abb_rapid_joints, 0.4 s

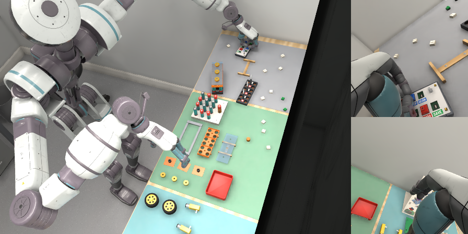R joints 101 48 -66 126 -120 97 -110, 628 -121 409, 0 0 -100, 100 0 0, 119, tips 21 -14 152, 30 130 154, 6 130 155. L joints 57 93 -80 79 127 -16 -32, 489 830 25, 0 0 -100, -99 -13 0, 0, tips 24 -47 133, 28 -68 135, 9 -55 84. Torso joints 514. Base. Camera 1128 -562 1558, -40 42 -82, 83 54 -14
T_ROB_R: MoveAbsJ [100.6,47.8,-66.1,125.7,-119.9,97.0,-110.4], vmax, fine, tool0;
T_ROB_R: g_MoveTo 119.0;
T_ROB_R: Set_thumb [21.3,-13.6,151.9];
T_ROB_R: Set_index [30.0,129.6,153.6];
T_ROB_R: Set_middle [5.7,130.2,154.5];
T_ROB_L: MoveAbsJ [57.3,93.3,-80.1,79.0,126.8,-15.6,-32.2], vmax, fine, tool0;
T_ROB_L: g_MoveTo 0.0;
T_ROB_L: Set_thumb [23.9,-47.2,133.5];
T_ROB_L: Set_index [27.5,-67.9,135.2];
T_ROB_L: Set_middle [9.0,-54.8,84.5];
Set_torso [514.2];
Set_base [0.0,0.0,0.0];

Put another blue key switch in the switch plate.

T_ROB_R: MoveAbsJ [100.6,47.7,-66.2,125.6,-119.9,97.1,-110.4], vmax, fine, tool0;
T_ROB_L: MoveAbsJ [57.3,92.8,-80.5,78.4,127.8,-15.4,-33.3], vmax, fine, tool0;
T_ROB_L: Set_thumb [25.4,-54.2,129.5];
T_ROB_L: Set_index [29.0,-61.9,132.1];
T_ROB_L: Set_middle [9.0,-54.8,84.2];
Set_base [0.1,0.0,0.0];
